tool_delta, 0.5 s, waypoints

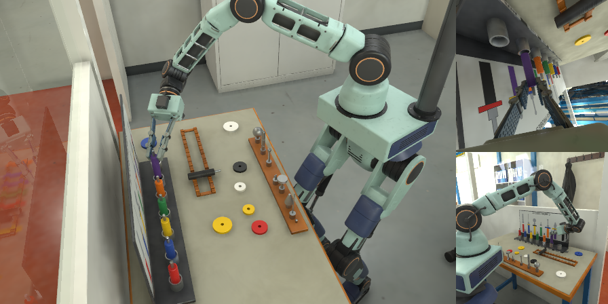R -248 812 908, -18 43 -89, 98 0 -20, 20. Base. Camera 946, -3 67 74, 100 4 0

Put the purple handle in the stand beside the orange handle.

R530500514500500500480 B500500500
